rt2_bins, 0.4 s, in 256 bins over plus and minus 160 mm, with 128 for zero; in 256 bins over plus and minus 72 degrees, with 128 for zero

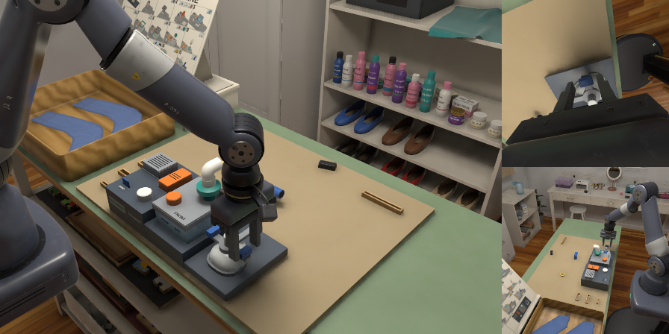R 383 -308 97, 0 0 -100, -100 -2 0, 43. Base. Camera -69 -800 716, 58 60 -56, 71 -70 -2

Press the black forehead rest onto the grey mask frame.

0 174 142 158 132 124 111 125 128 128 128
